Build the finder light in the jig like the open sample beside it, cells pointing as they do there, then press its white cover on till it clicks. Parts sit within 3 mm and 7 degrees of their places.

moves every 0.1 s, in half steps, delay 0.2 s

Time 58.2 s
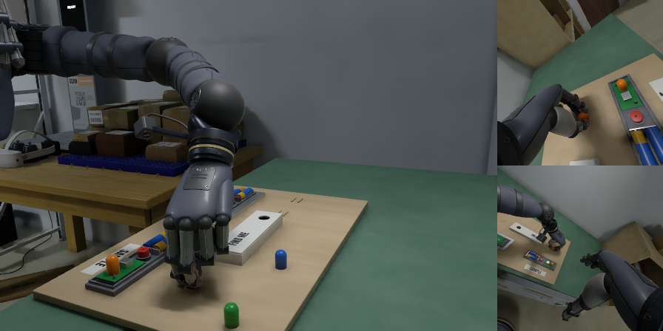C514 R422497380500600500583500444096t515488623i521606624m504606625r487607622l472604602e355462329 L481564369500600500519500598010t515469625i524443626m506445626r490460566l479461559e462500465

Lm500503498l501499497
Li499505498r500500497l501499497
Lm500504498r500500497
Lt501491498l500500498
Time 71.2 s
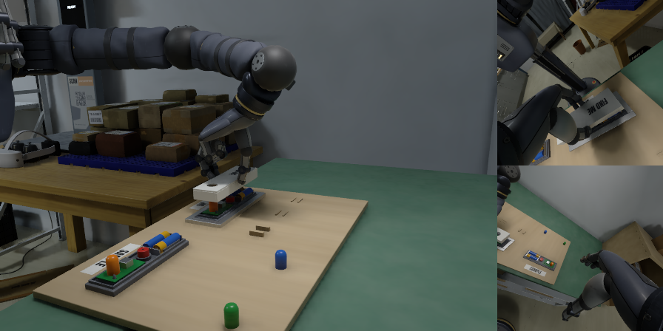C514 R422497380500600500583500444096t515488623i521606624m504606625r487607622l472604602e355463329 L490552440499600500590501456042t515482624i524425625m507425625r490457556l478458551e467493488

L506524498499500509500
L506520500500500508500
L504516501502500506500
L503514501501500504500
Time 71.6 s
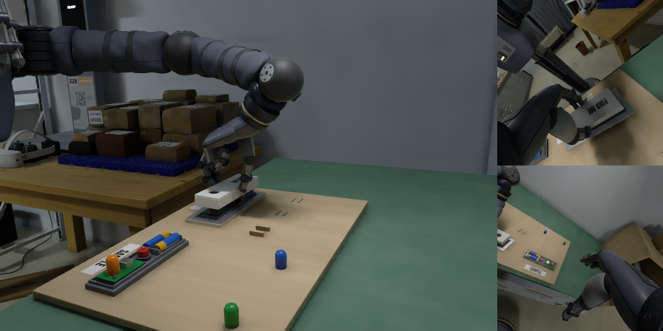C514 R422497380500600500583500444096t515488623i521606624m504606625r487607622l472604602e355463329 L491557440493600499589506456042t515482624i524425625m507425625r490457556l478458551e467496485

L500510500
L497504499
L497500499
L497500499
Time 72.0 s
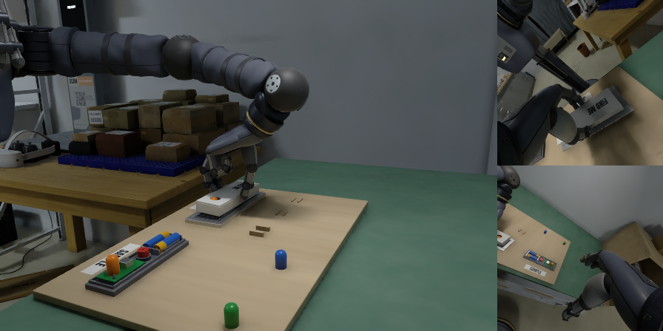C514 R422497380500600500583500444096t515488623i521606624m504606625r487607622l472604602e355463329 L490559440492600500589507456042t515482624i524425625m507425625r490457556l478458551e467498483

L497500499
L496500499
L496500499499500498500
hold
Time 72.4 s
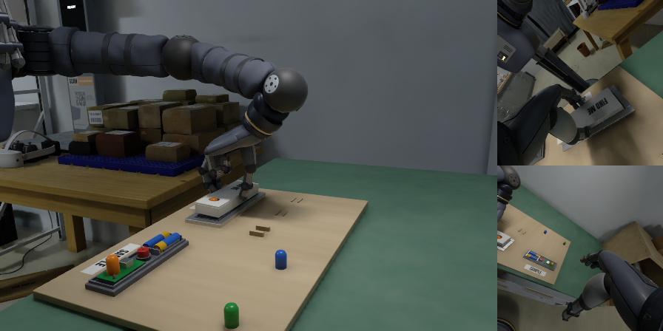C514 R422497380500600500583500444096t515488623i521606624m504606625r487607622l472604602e355463329 L490559440492600500589507456042t515482624i524425625m507425625r490457556l478458551e467498483

L498500501501500496500
L498502501500500494500
L498502501
L498502501499500496500
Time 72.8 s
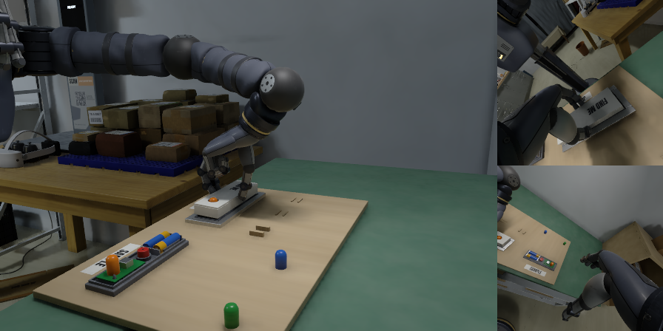C514 R422497380500600500583500444096t515488623i521606624m504606625r487607622l472604602e355463329 L490560440495600500590504456042t515482624i524425625m507425625r490457556l478458551e467497485

L497502499499500496500
L497502499499500496500
hold
hold
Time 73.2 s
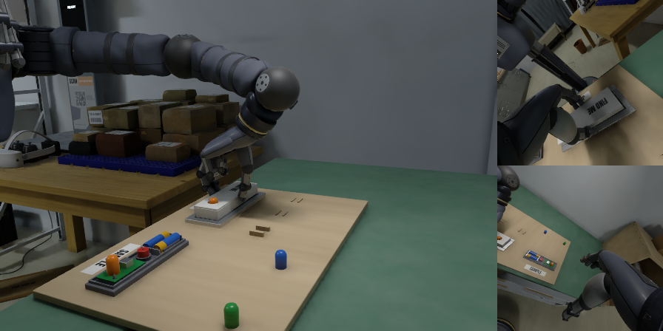C514 R422497380500600500583500444096t515488623i521606624m504606625r487607622l472604602e355463329 L489560440498600499590501456042t515482624i524425625m507425625r490457556l478458551e467497487

L500506500
L500512500
L500516500t501471492
L500520500
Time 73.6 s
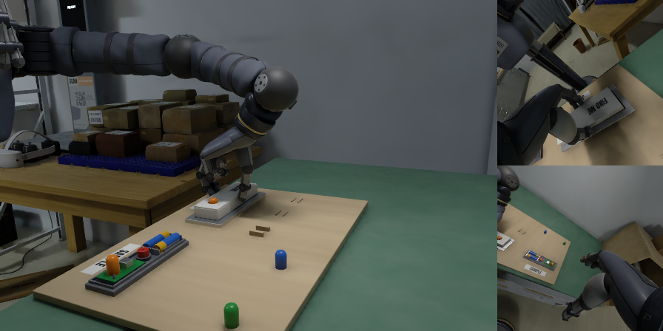C514 R422497380500600500583500444096t515488623i521606624m504606625r487607622l472604602e355463329 L489561440498600499590501456042t515482624i524425625m507425625r490457556l478458551e467497487

L500524500
L500528500t502470492
L500528500
hold
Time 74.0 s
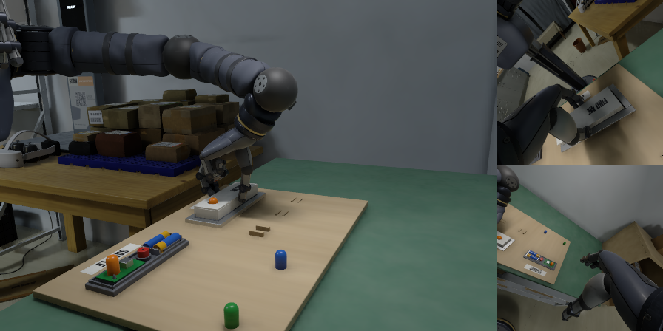C514 R421497381500600500583500444096t515488623i521606624m504606625r487607622l472604602e355463329 L489561440499600499590501456042t515482624i524425625m507425625r490457556l478458551e467498487

hold
L504502499
hold
hold
hold
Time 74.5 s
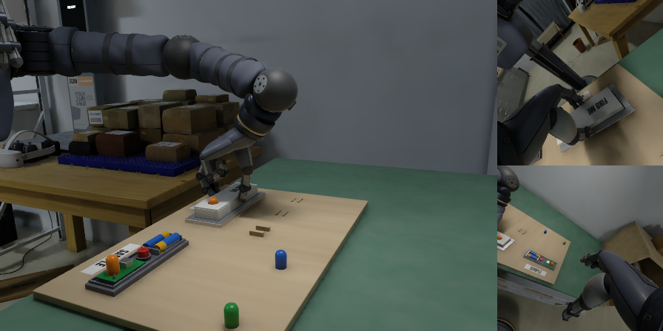C514 R422497380500600500583500444096t515488623i521606624m504606625r487607622l472604602e355463329 L490561440498600499590501456042t515482624i524425625m507425625r490457556l478458551e467498487

L500500500
hold
hold
hold
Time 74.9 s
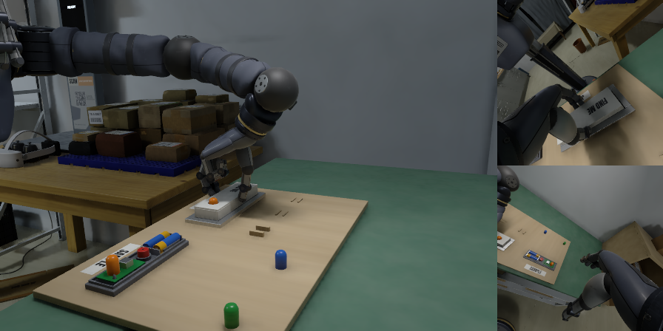C514 R422497380500600500583500444096t515488623i521606624m504606625r487607622l472604602e355463329 L490561440498600499590501456042t515482624i524425625m507425625r490457556l478458551e467498487

hold
Lt501485497i499508499m500508498
Lt501500500i500501500m500501500
Lt500502500i500499500m500499500
Lt500502500i500497500m500497500
Lt500503500i500496500m500496500
Lt500506500i500493500m500494500r500501502l500501501
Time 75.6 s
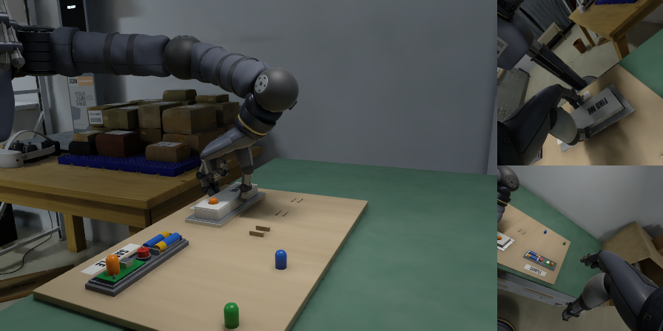C514 R422497380500600500583500444096t515488623i521606624m504606625r487607622l472604602e355463329 L489561440498600499590501456046t515484624i524423625m507423626r490457556l478458551e467498487

Lt500505500i500496500m500496500r500504503l501503503
Lt500503500r500501505l500501504
Lr500501504l500501503
Lt500499500r500498505l501501506
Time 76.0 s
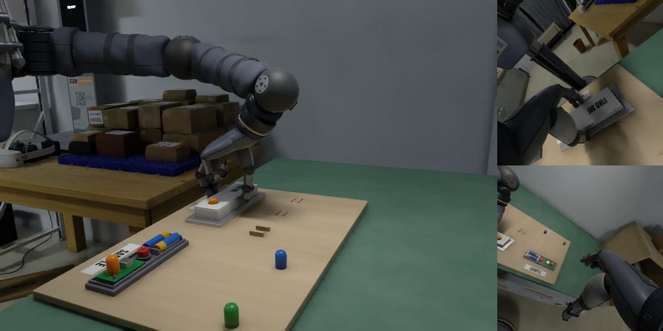C514 R422497380500600500583500444096t515488623i521606624m504606625r487607622l472604602e355463329 L490561440498600499590501456057t515489624i524417625m507418625r490460559l478460553e467498487

Lr500501505
L497496499r500501504
L498480501501500497500
L499454503501498497500r500500501
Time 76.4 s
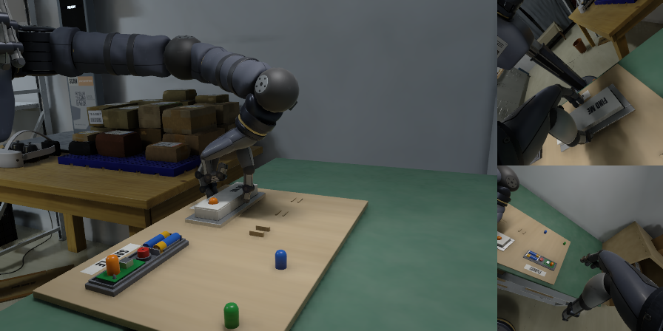C514 R422497380500600500583500444096t515488623i521606624m504606625r487607622l472604602e355463329 L490561440498600499590501456056t515489624i524417625m507418625r490459564l479461559e467498487

L502438512501490497500t500502500i500499500m499498500e503464522
Re500500500 L504436528501478497500e502454539
L507442544500466500500t500504500i500496500m500496500e499464557
L510448553500458500500m500497500e497478566
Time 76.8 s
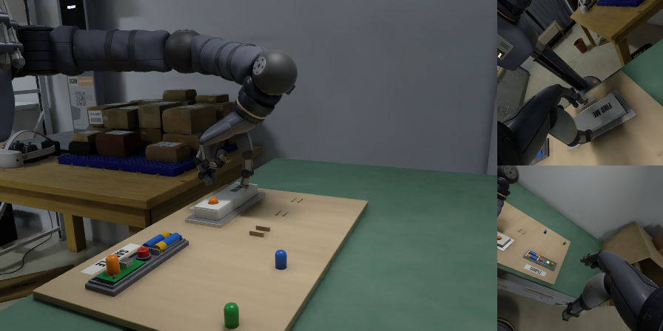C514 R422497380500600500583500444096t515488623i521606624m504606625r487607622l472604602e355463329 L490550442500600500592500461057t515489624i524417625m506417625r490460566l479461559e467490492

L511454555500456500500t500504500i500496500m500496500e492482569
L509458550500460500500t500503500
L506464540501468502500t500503500i500497500m500497500
L504474528501478502500i500498500
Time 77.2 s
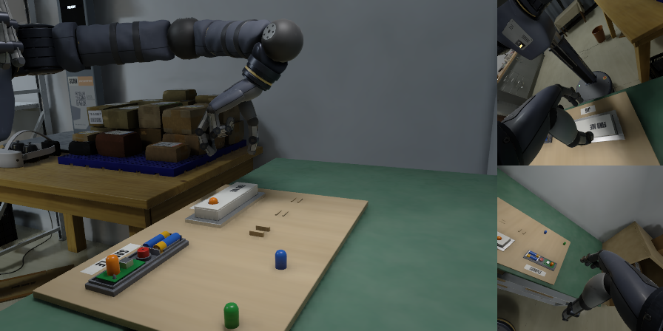C514 R422497381500600500583500444096t515488623i521606624m504606625r487607622l472604602e355463329 L492538455501600500600499495066t515494624i524412626m506412625r490460566l479461559e466486507

L503486516500486500500m500499500
hold
hold
hold
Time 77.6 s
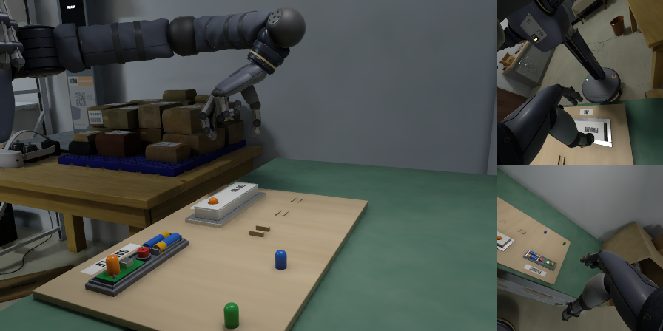C514 R422497380500600500583500444096t515488623i521606624m504606625r487607622l472604602e354463329 L493534459500600500600500507070t515495624i524411626m506411625r490460566l479461559e465485512

hold
hold
hold
hold
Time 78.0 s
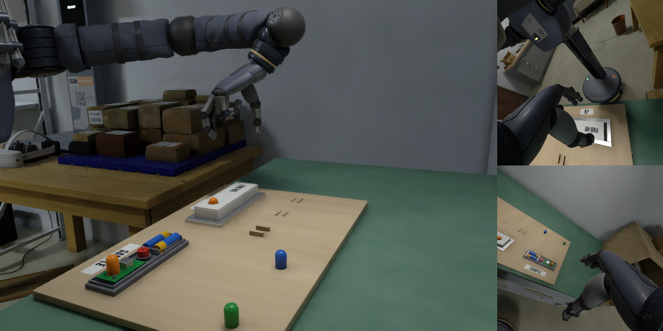C514 R422497380500600500583500444096t515488623i521606624m504606625r487607622l472604602e355463329 L493534458500600500600500506070t515495624i524411626m506411625r490460566l479461559e465485512

L500500500
hold
hold
hold
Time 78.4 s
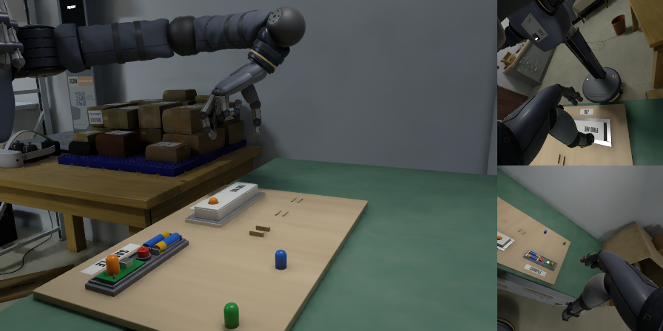C514 R422497380500600500583500444096t515488623i521606624m504606625r487607622l472604602e355463330 L493534458500600500600500506070t515495624i524411626m506411625r490460566l479461559e465485512

hold
hold
hold
hold
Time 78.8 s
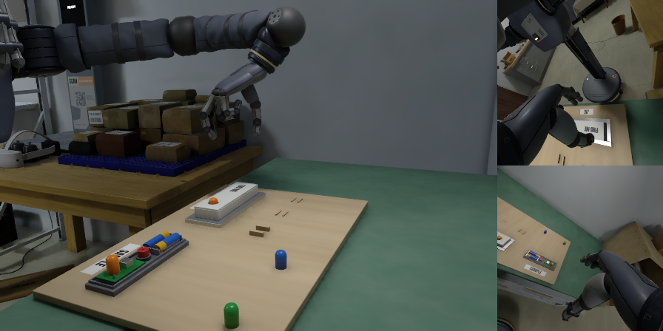C514 R422497380500600500583500444096t515488623i521606624m504606625r487607622l472604602e355463330 L493534458500600500600500506070t515495624i524411626m506411625r490460566l479461559e465485512

done
